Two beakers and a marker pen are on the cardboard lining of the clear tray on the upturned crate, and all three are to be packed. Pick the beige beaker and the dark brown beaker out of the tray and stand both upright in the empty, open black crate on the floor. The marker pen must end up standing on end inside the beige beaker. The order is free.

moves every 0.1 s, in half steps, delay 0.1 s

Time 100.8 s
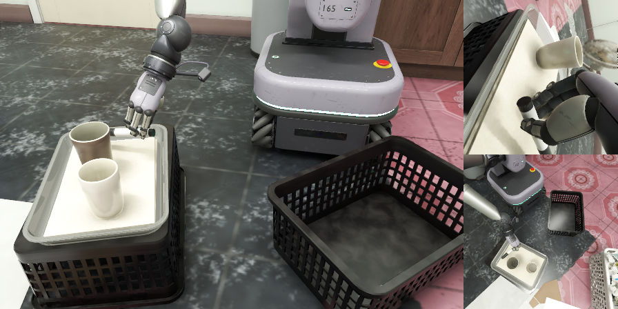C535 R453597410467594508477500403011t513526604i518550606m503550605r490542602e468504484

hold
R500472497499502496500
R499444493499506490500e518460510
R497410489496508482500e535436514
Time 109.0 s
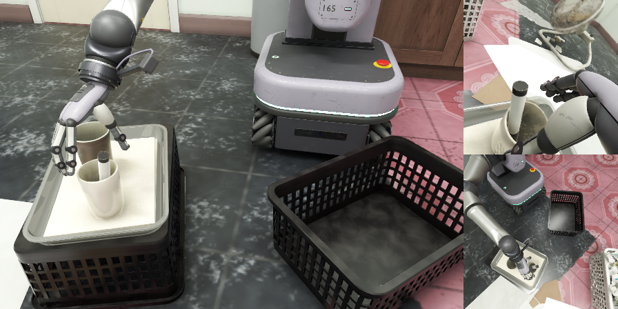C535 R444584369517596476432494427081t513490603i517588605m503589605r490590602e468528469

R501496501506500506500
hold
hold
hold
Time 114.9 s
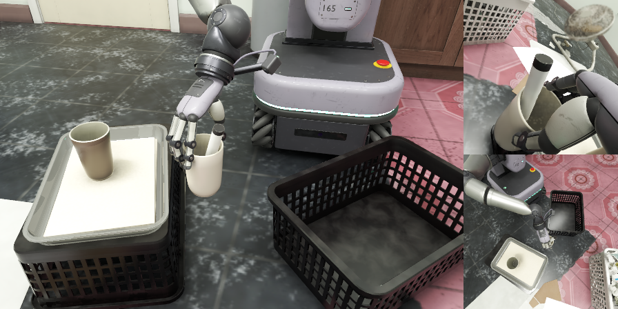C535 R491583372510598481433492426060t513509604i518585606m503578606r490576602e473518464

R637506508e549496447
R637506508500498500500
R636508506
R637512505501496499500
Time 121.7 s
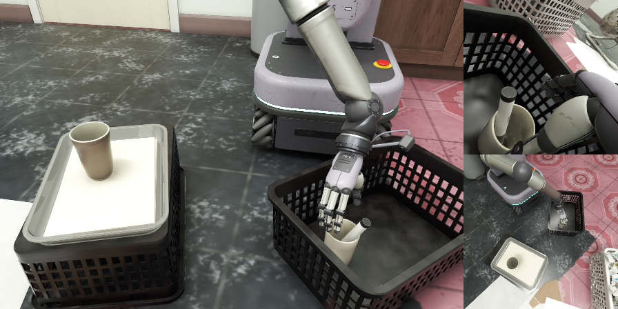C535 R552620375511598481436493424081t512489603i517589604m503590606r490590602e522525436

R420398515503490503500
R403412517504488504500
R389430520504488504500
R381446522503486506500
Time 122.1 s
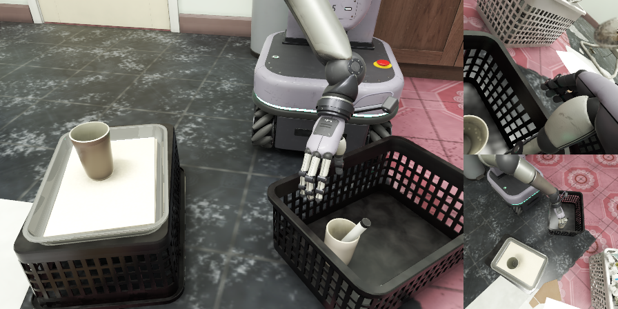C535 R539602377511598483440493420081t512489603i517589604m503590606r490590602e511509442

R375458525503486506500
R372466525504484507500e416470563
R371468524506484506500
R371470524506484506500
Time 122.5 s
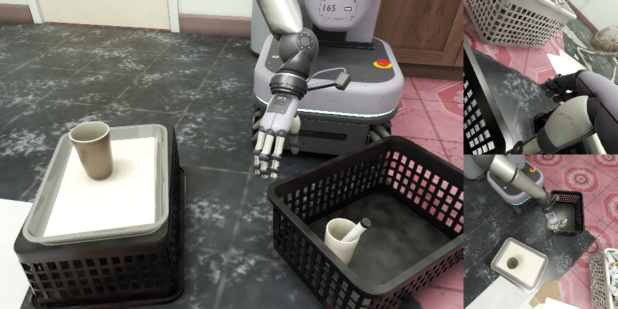C535 R518594381509599485447492415081t512489603i517589604m503590606r490590602e497500452

R371470524503484506500
R372470525503486506500
R371470524503486506500
R371470524504484507500
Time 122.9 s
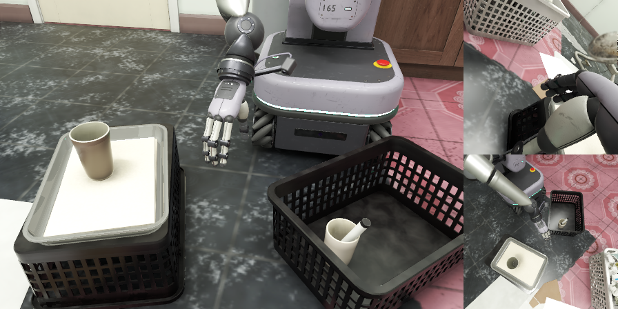C535 R496589385507599488456493411081t512489603i517589604m503590606r490590602e486496463

R371470524504484507500
R371468524501484507500
R372468522501486507500
R371468524501486507500
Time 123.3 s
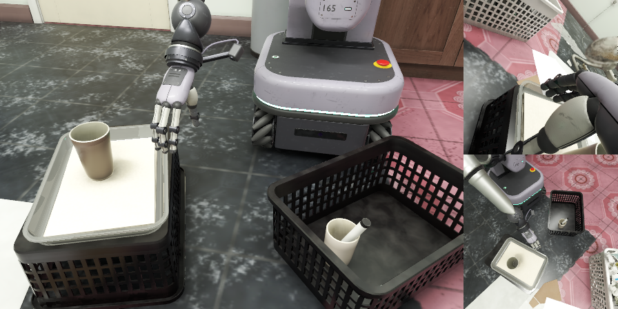C535 R477586388505599491464493407081t512489603i517589604m503590606r490590602e485492468

R371468524501486507500e517500481
R371472524501484507500e502516482
R373478524501484507500e483530485
R385490521503486506500e469542491
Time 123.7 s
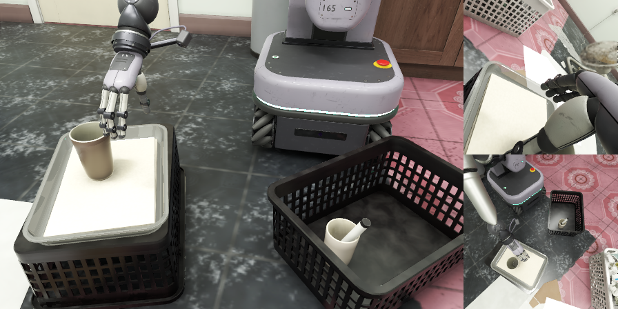C535 R455581392502600492472493404081t512489603i517589604m503590606r490590602e488491466

R409508518503490506500
R437520513501492504500
R466516508
hold
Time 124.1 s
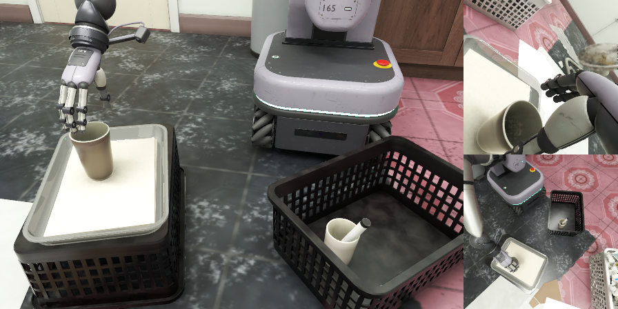C535 R435581395499600493481493402081t512489603i517589604m503590606r490590602e482498465

hold
hold
hold
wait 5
R501522499
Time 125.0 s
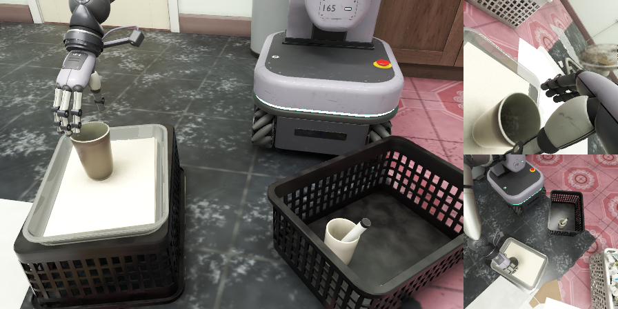C535 R433582396499600493482493402081t512489603i517589604m503590606r490590602e481500465

R501542499500502500500
R501554499
R500548500
R500532500
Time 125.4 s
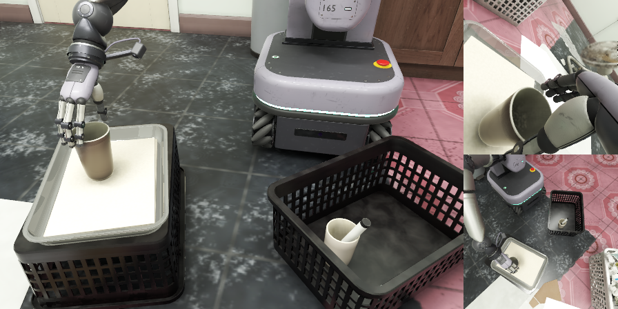C535 R433587396499600493481493402081t512489603i517589604m503590606r490590602e479503465

hold
hold
hold
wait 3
Rt500510501i500490501m500495499r500495500
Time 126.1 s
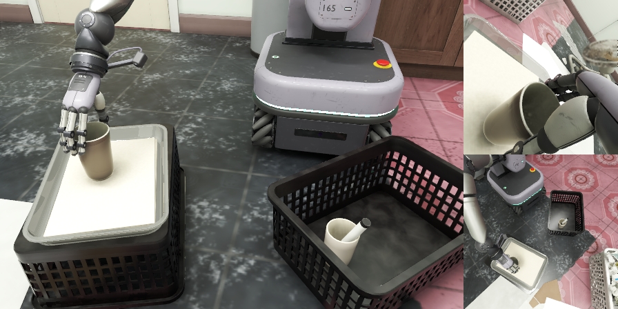C535 R433592396499600493481493402081t512489603i517589604m503590606r490590602e478506465

hold
hold
Rt500506500i500501500m500495500r500496500
Rt500506500m500494500r500496500
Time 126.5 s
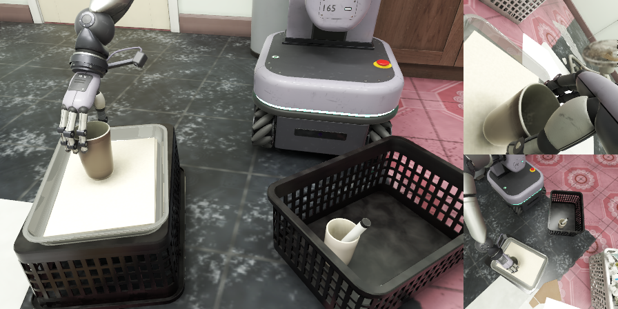C535 R433591396499600493481493402071t513499604i517580605m503585605r490585602e478506465

Rt500507500r500496500
Rt500507500m500495500r500496500
Rt500502500m500498500r500496500
Rt500507500i500493501r500494500
Rt500514500i500489502m500496501
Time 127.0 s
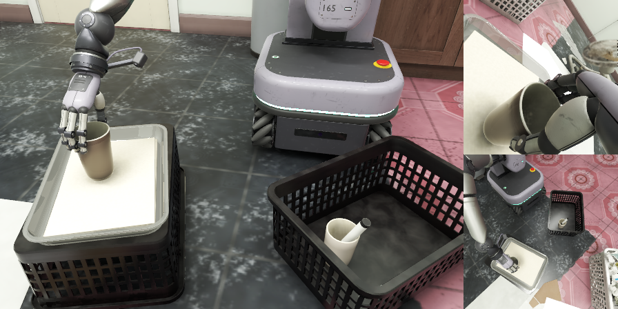C535 R433592396499600493481493402065t513504604i518583605m503580605r490580602e478506465

Rt501520499i500487502m500494500
hold
R501494501m500494500r500499500
R501484501i499490501
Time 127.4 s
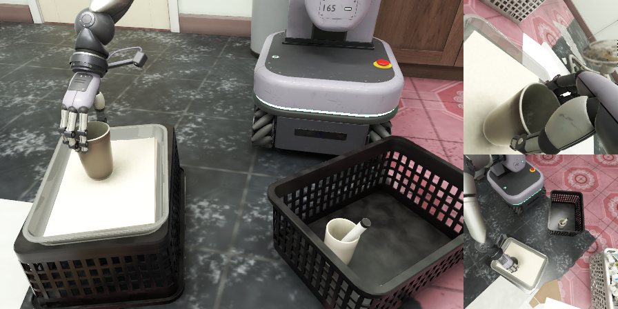C535 R433591396499600493481493402062t513505605i518580605m503579605r490575602e478506465

R500472500
R501454499
R501442499
R501432501
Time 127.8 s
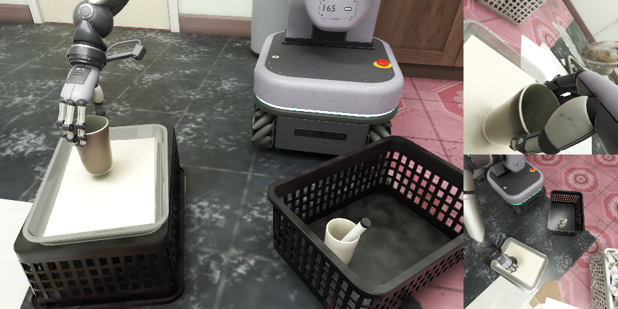C535 R433587396499600493481493402062t513505605i518580605m503579605r490575602e479504465

R501436501
R500456500
hold
R500490500
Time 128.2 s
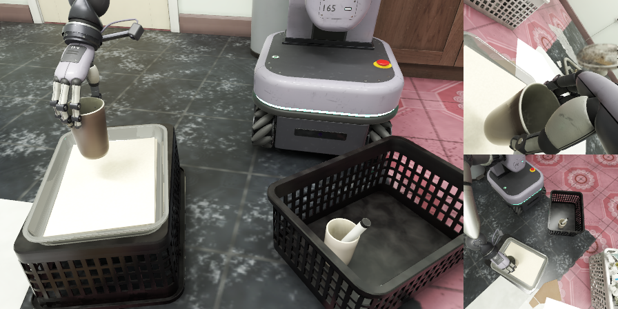C535 R433578396499600493481493402062t513505605i518580605m503579605r490575602e482498466

hold
hold
R518482499e517484498
R540472498
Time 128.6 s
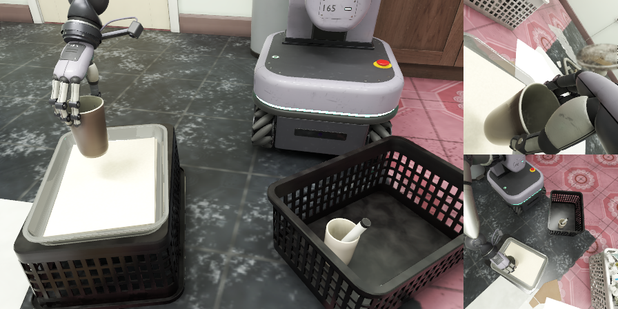C535 R433578396499600493481493402062t513505605i518580605m503579605r490575602e482498466

R575472498
R605484497
R627496498501498501500
R637506496
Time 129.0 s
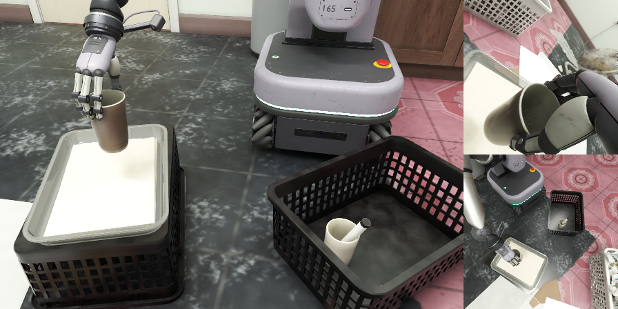C535 R446574395499600493481492402062t513505605i518580605m503579605r490575602e487491467

R640512496
R640516496
R640516496
R640518496e471508522
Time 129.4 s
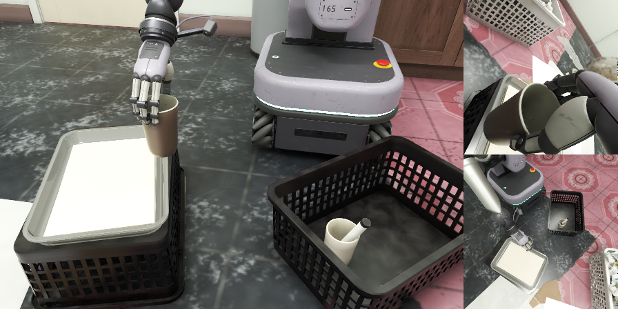C535 R469577394498600493481493402062t513505605i518580605m503579605r490575602e491485471

R640516496499498499500e467518512
R639516498e476522495
R639516498e496520476
R640516496500498500500e515516461
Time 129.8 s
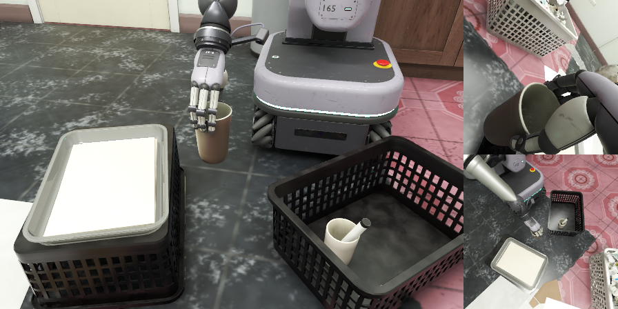C535 R493580394498600493482493402062t513505605i518580605m503579605r490575602e487487473

R640518496e530514450
R639518495
R639518495
R640518496499498499500
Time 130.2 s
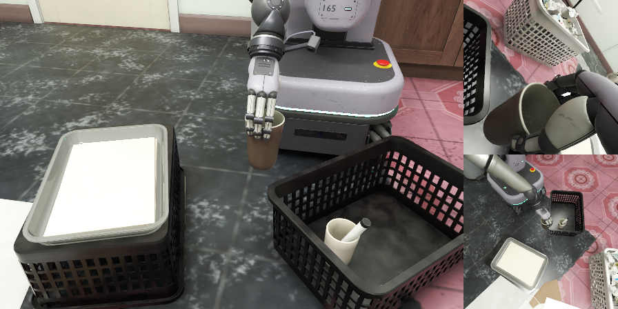C535 R517584393498600493482493402062t513505605i518580605m503579605r490575602e491489466

R640518496t500520498m501495500
R640518496e581518440
R639522495e588524441
R637530496e591532444
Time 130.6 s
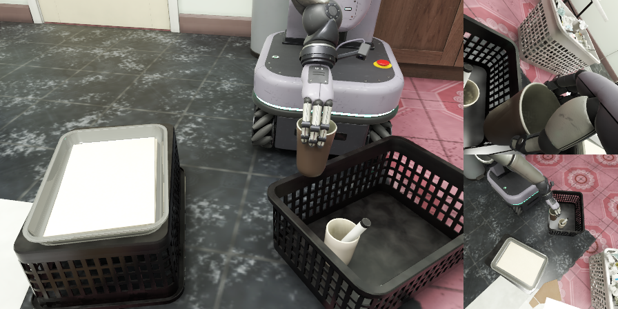C535 R540587392498600493483493402062t512505605i518580605m503579605r490575602e504491455

R630542498
R620556499
R603570498
R585582499
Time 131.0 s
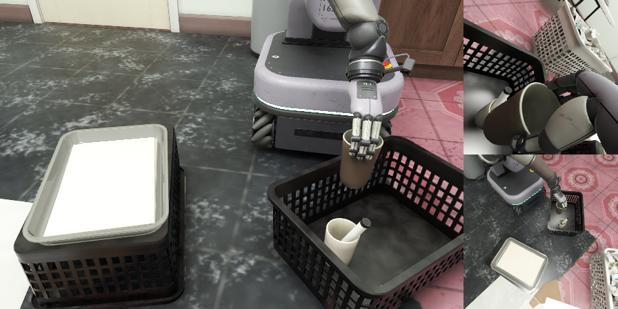C535 R562595391498600493483493402062t512505605i518580605m503579606r490575602e519497446

R564590500500498500500r500498500
R547592500
R530590499e528582474
R518584499e505588476
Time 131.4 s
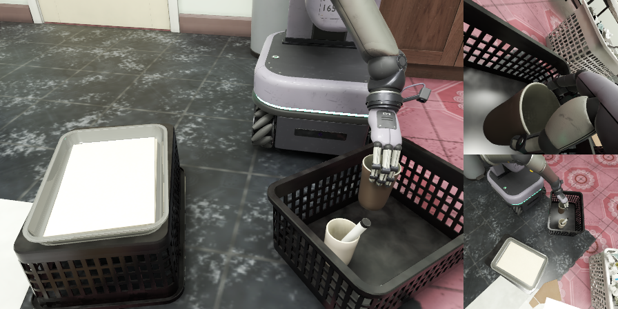C535 R572610391498600493484493402062t512505605i518580605m503579606r490575602e531510439

R508578500e499582482
R504572502e502572487
R501562501
R500554500
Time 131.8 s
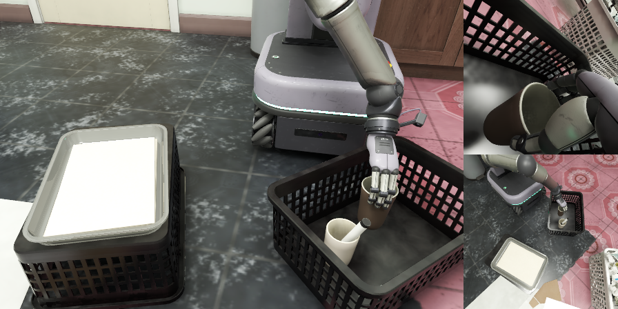C535 R574624391498600493484493402062t512505605i518580605m503579606r490574602e532524436

R500544500
R500538500e497542497
R500530500e492538500
R500522500e486532500
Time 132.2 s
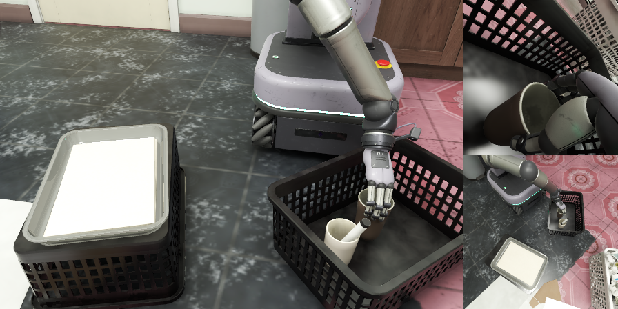C535 R574632391498600493484493402062t512505605i518580605m503579606r490574602e533532435

Re489522500
R500504500
hold
hold
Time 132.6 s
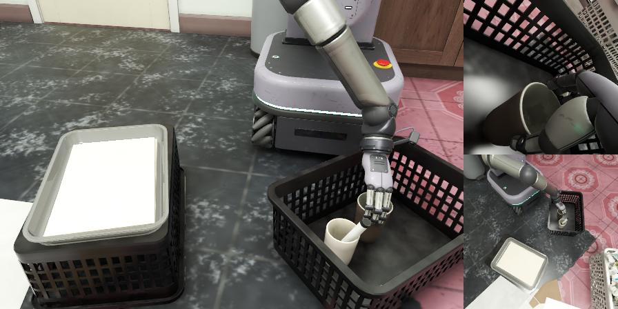C535 R574634391498600493484493402062t512505605i518580605m503579606r490574602e531536435

Rt502519499r500498500
hold
R500498500
hold
hold
hold
R500498500
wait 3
R500500500t500514499i499494501m500496500
R500502500t500504500i500498500m500499500r500499500
R499504501t500499500i500501500m500501500r500501500
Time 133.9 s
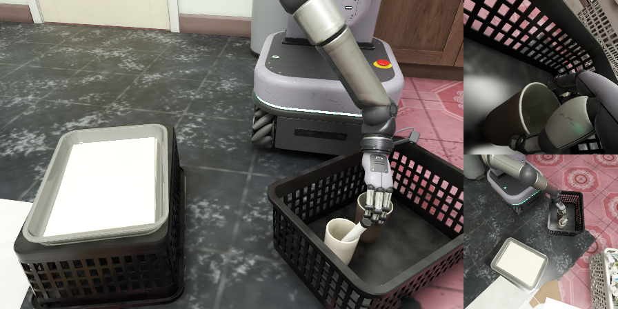C535 R574634391498600493484493402062t513505605i518580605m503579606r490574602e531536435

Rt500498500i500502500m500503500r500503500
Rt500497500i500503500m500504500r500504500
R501502501t500495500i500504500m500505500r500506500
Rt500487499i500506499m500508500r500513500
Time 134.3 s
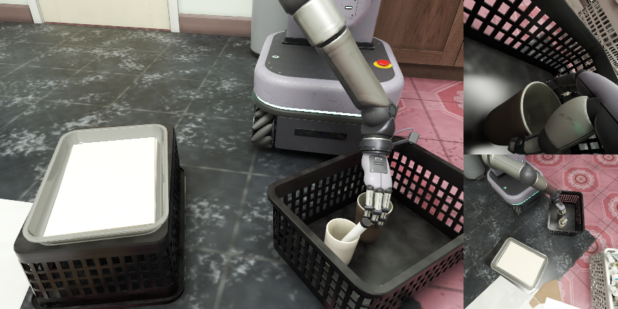C535 R574634391498600493484493402069t513502605i518584605m503582606r490577602e531536435

Ri500506499
Rr500508500
Ri500502499
R500498500i500499501
hold
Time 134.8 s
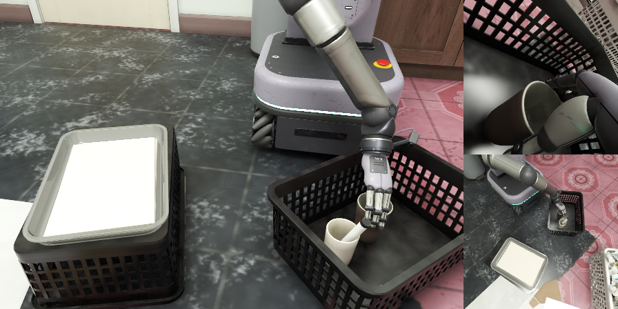C535 R574635391498600493484493402081t513490603i518591604m503589606r489590603e531536435

hold
Ri500498501
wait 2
Ri499500500
hold
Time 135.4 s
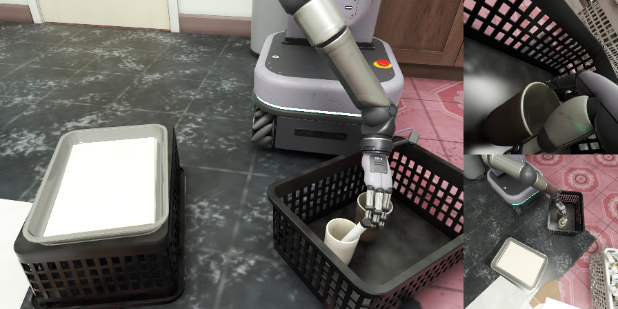C535 R574634391498600493484493402081t513490603i518589604m503589606r489590603e531536435

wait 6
Ri500499500
hold
Ri501500500
hold
hold
hold
hold
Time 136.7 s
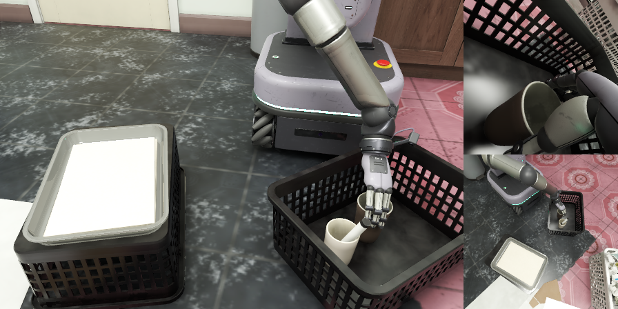C535 R574634391498600493484493402081t513490603i518589604m503589606r489590603e531536435

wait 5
R500496500
R500484500
R499468501
R498448504
R497430506
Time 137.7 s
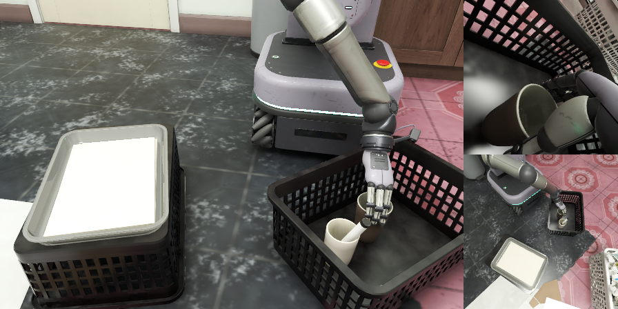C535 R574631391499600493484493402081t513490603i518589604m503589606r489590603e531534435

R494410511
R492396518
R491386525
R491386528e464410523
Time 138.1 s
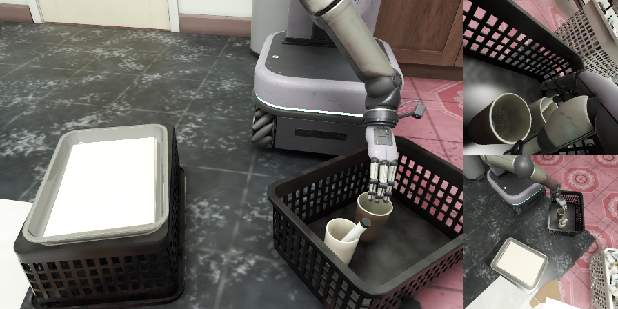C535 R573619393499600493484493402081t513490603i518589604m503589606r489590603e527523436

R489398527
R491420522
R494450514
hold
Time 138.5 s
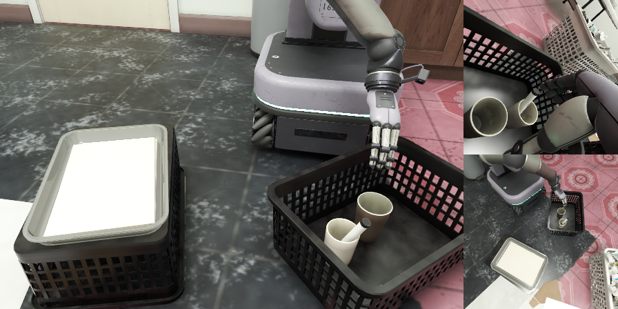C535 R571600398499600493484493402081t513490603i518589604m503589606r489590603e522509440

R500492503
hold
hold
hold
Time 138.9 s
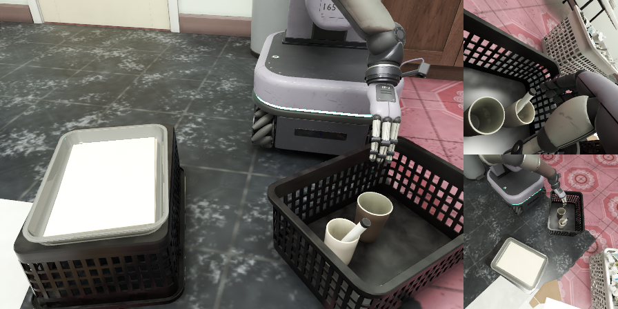C535 R571598398499600493484493402081t513490603i518589604m503589606r489590603e521506441

hold
hold
hold
hold
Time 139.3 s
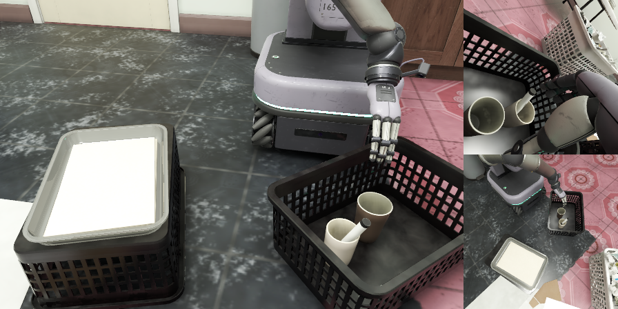C535 R571598398498600493484493402081t513490603i518589604m503589606r489590603e521506441

hold
hold
hold
hold
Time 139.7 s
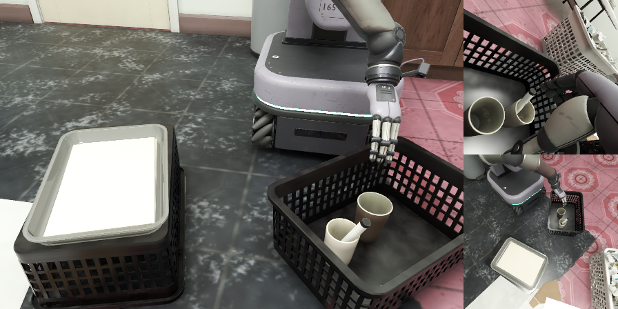C535 R571598398498600493484493402081t513490603i518589604m503589606r489590603e521506441

done
